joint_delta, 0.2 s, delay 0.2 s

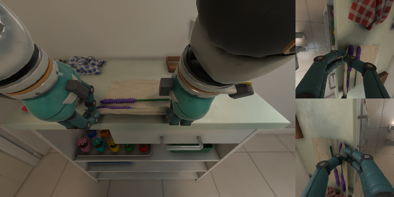R joints 79 40 -90 127 43 -87 -70, 375 -65 849, 45 -1 -89, -89 1 -45, 0, tips 0 -4 146, 12 4 147, -12 4 148. L joints 97 50 -114 133 -138 66 118, 372 136 846, 43 0 -90, 90 -2 43, 0, tips 0 4 142, 12 -5 145, -12 -6 144. Torso joints 487. Base. Head 0 42. Camera 192 0 1050, 74 0 -67, 0 -100 0

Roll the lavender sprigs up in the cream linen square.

R525522546440647549406500t500524486i500481491m500480489 L553517504437679409370500t500486492i500512494m500512494
